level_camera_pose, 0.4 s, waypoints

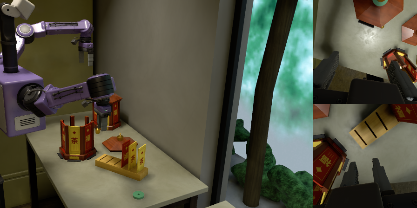R -234 669 1553, -1 100 0, 57 1 -82, 29. L -405 448 2025, 0 100 0, 66 0 -75, 94. Base. Camera 885, 2 32 95, 100 -5 0
R442667638499600500557501418029 L399612756500600500566500425094 B500500500

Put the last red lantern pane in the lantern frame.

R472673627500600500588500452030
